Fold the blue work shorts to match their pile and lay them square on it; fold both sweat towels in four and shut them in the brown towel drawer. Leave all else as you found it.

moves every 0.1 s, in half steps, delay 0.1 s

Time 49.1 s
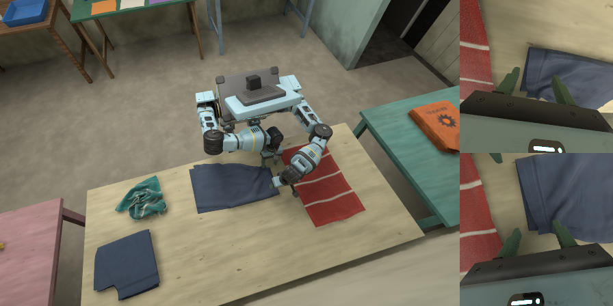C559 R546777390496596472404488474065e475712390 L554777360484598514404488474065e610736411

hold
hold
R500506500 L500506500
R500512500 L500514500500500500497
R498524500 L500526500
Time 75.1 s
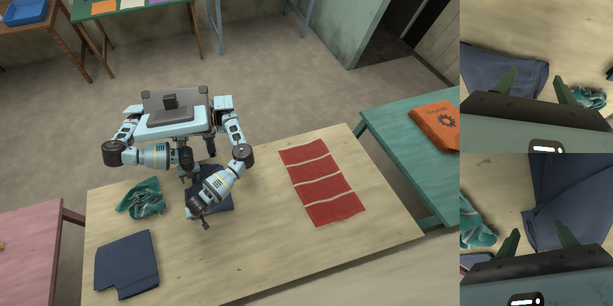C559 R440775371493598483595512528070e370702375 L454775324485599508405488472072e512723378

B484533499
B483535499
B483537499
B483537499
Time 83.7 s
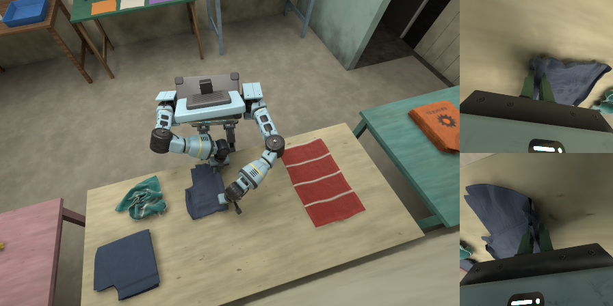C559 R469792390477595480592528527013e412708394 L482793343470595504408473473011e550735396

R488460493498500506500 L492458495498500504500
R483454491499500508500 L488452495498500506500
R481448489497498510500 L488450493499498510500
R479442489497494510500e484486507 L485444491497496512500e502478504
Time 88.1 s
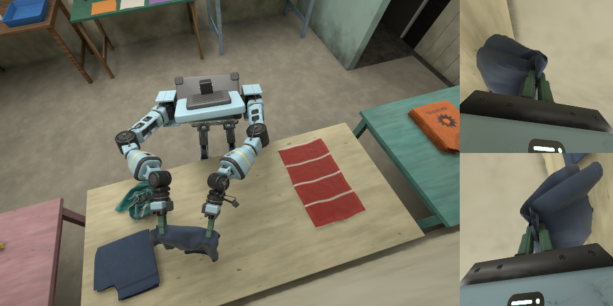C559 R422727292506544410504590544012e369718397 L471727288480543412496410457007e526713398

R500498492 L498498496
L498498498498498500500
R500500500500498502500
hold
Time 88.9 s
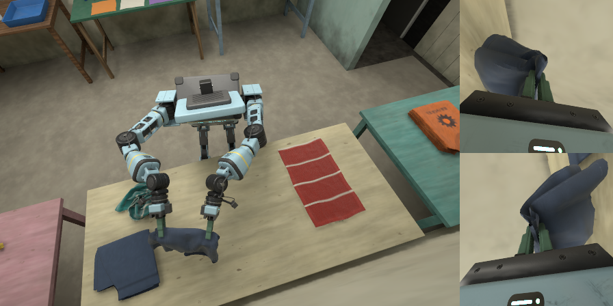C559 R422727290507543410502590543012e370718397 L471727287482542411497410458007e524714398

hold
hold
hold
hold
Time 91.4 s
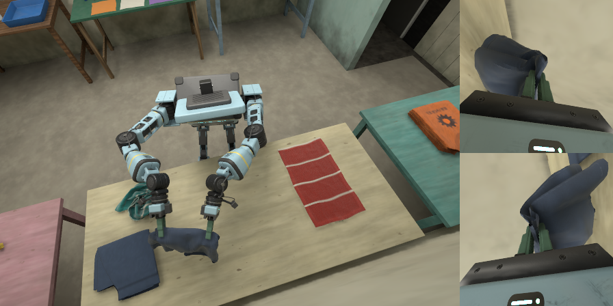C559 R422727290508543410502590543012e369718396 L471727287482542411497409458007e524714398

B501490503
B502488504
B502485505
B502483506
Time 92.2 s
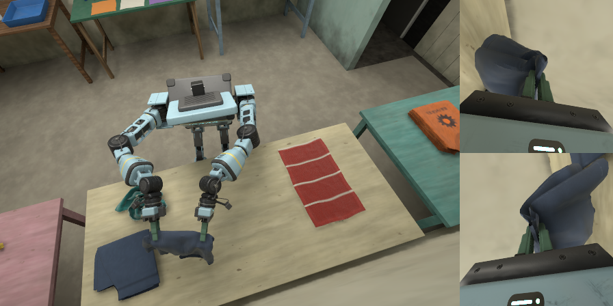C559 R416727286511543410501590543012e358718390 L464727284485542411498409458007e513714398

B504472510
B504471511
B504469512
B505467512
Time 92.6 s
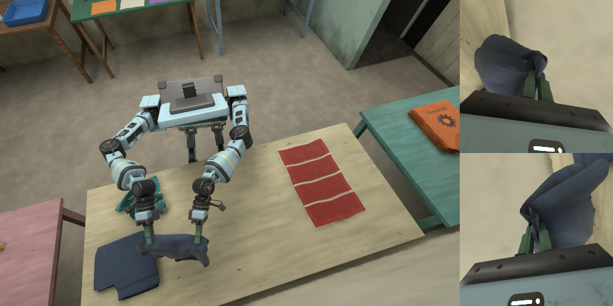C559 R410727282513543411499590543012e349718384 L459727282488542410499409457007e504714397

B505466512
B505464513
B505463514
B505462514
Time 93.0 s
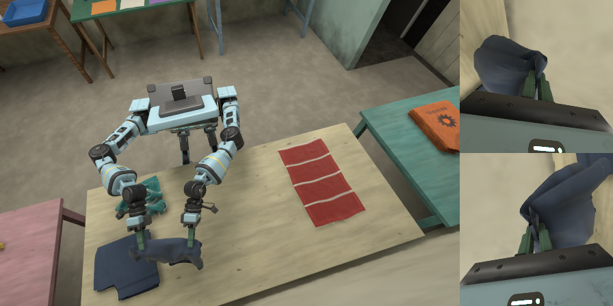C559 R404727277517543411498590543012e338718377 L452727279491542410501409457007e492714395

B505462514
B505461514
B506461514
B506460515
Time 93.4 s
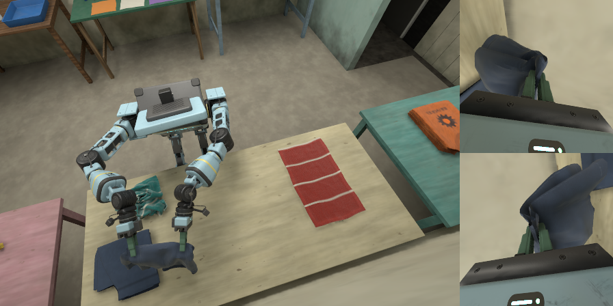C559 R397727272520543412496590543012e330718370 L445727276495542410503409458007e483714394

B506460515
B505460515
B505460514
B505461514
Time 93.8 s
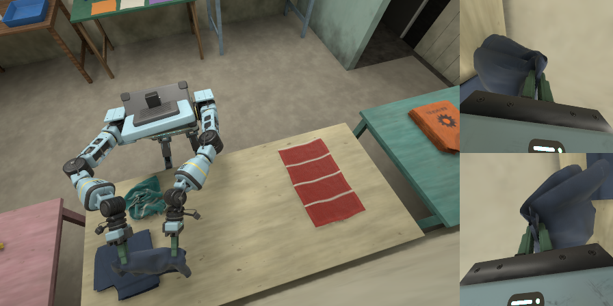C559 R390727266524543413494590543012e318718361 L438727271499542409505409458007e470714391

B506461514
B506462514
B505463514
B505464514
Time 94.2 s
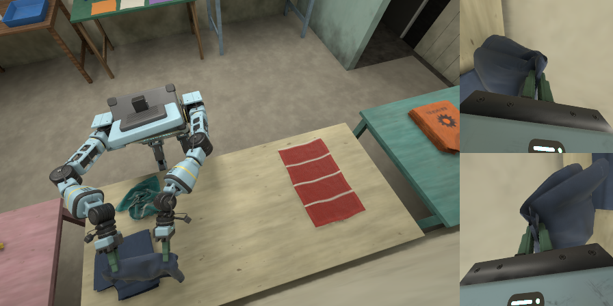C559 R382727258528543414492590542012e305718349 L430727266503542409507409458007e455714387

B505465513
B505466512
B504468511
B504469511
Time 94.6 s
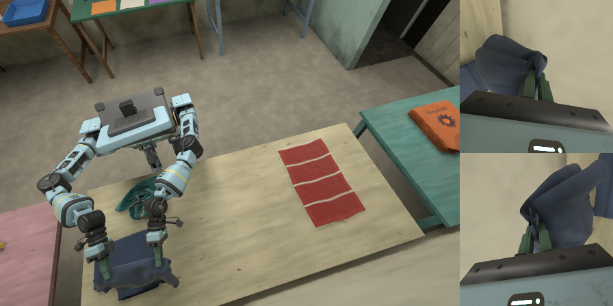C559 R376727252532543415491590542012e296718340 L424727262507542410508409458007e444714384

B504471511
B504473510
B503475509
B503477509
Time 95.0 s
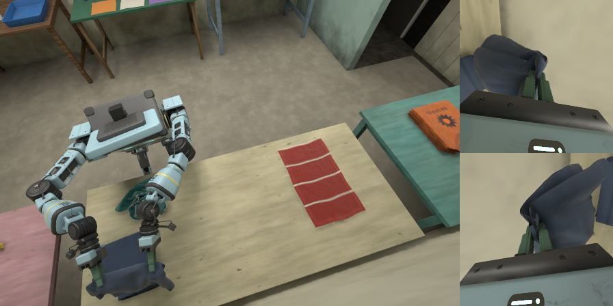C559 R372727247534543416489590542012e288718333 L419727259509542410510409459007e435714381

B503480508
B502482507
B502484506
B502486505
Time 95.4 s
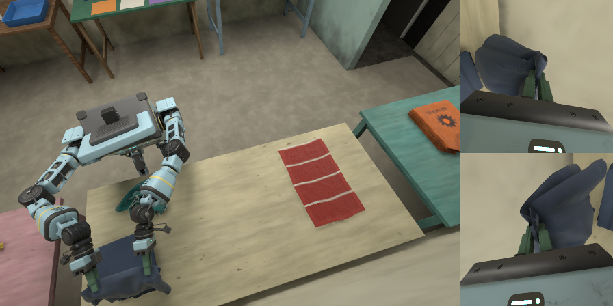C559 R369727244536543417488590541012e284718327 L416727256512542410511409459007e430714379

B502489504
B501491503
B501494502
B500497501
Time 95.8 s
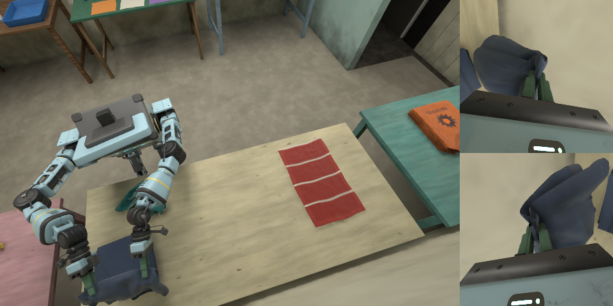C559 R367727242537543418488590541012e282718325 L414727255513542410511409459007e427714378

hold
B500499500
hold
B500497501
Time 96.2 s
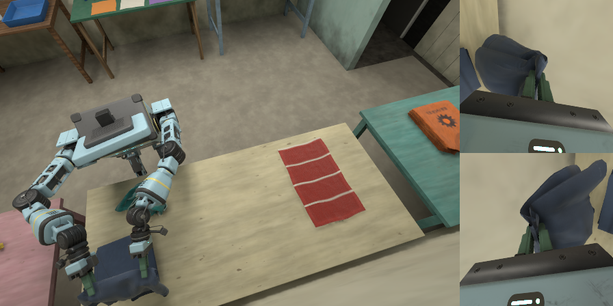C559 R367727242537543418488590541012e281718324 L414727255513542410511409459007e427714378

B501496502
B501495502
B501495502
B500494502
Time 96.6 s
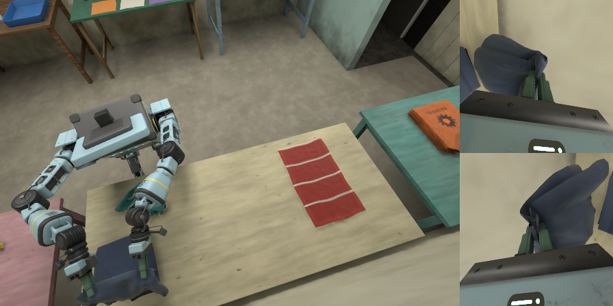C559 R366727241538543418488590541012e281718323 L413727254513542410511409459007e426714377

B501493502
B501493503
B501492503
B501491503
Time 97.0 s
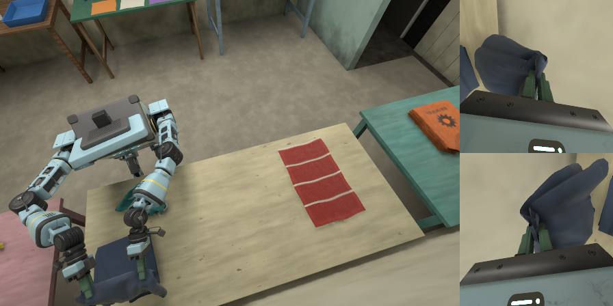C559 R365727240538543418487590541012e279718321 L412727253514542410511409459007e423714376

B501491503
B501490504
B501490504
B502490504
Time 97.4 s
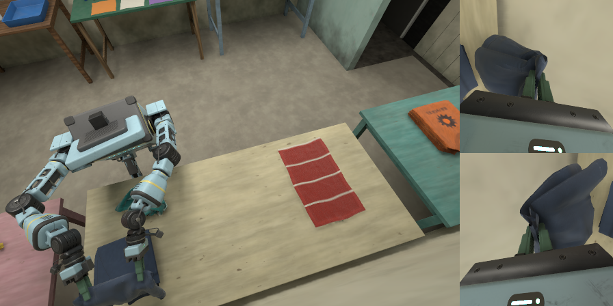C559 R364727238539543419487590541012e276718318 L410727252515542411512409459007e420714375

B502490504
B501489504
B501489504
B501489503
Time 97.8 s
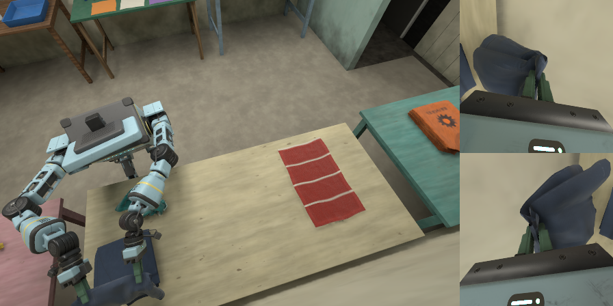C559 R363727236540543419486590541012e274718315 L409727250516542411512409459007e417714374

B502490503
B502490504
B501490504
B501490504
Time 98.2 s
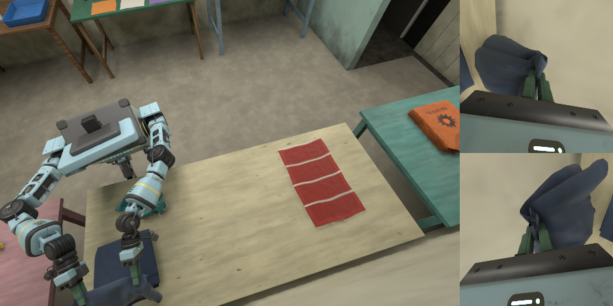C559 R361727234541543419486590541012e271718312 L407727249517542411513409460007e414714372

B501491503
B501491503
B501492503
B501492503
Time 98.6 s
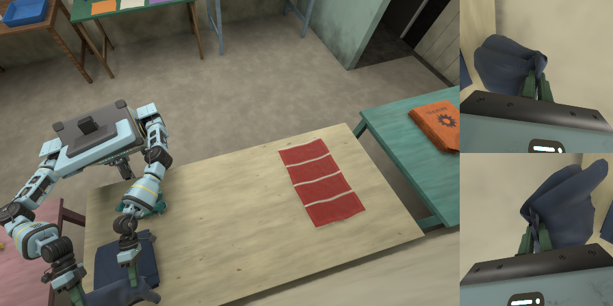C559 R360727232542543420486590540012e270718310 L405727248517542411513409460007e412714371

B501493503
B501494502
B501495502
B501496502
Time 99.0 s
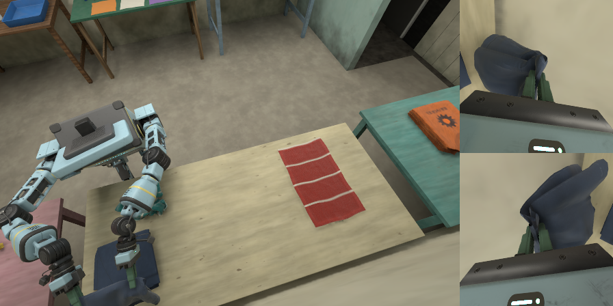C559 R359727231542543420485590540012e268718308 L404727247518542411514409460007e410714370

B500496501
B500497501
hold
hold
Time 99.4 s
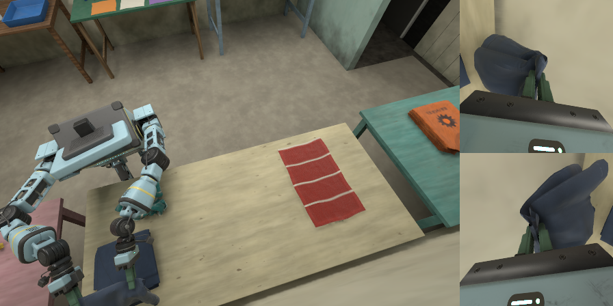C559 R358727230543543420485590540012e267718307 L404727246519542411514409460007e409714370

hold
hold
hold
hold
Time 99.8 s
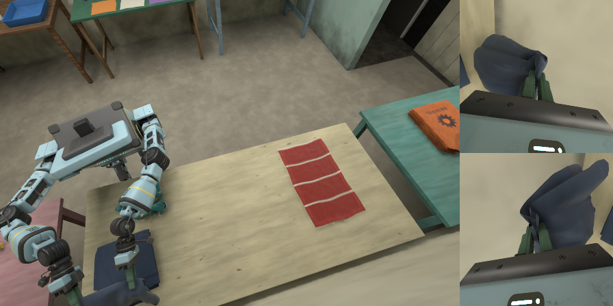C559 R358727230543543420485590540012e267718307 L404727246519542411514409460007e409714370

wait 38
R500504502 L500504502
R498508504 L498508504
R496516506502500502500 L496516506502500502500
R495522508 L495522510
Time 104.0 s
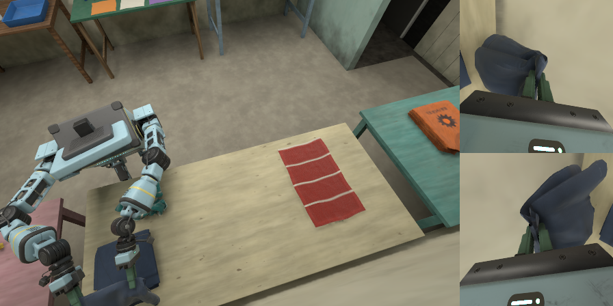C559 R358729231543543421485590541012e267719307 L404729247518543412514410459007e410714370

R493530510504498502500 L493530512504498502500
R491536515506498502500 L493536516504498504500
R491540519 L491540519506498504500
R491540519504500502500 L491540521
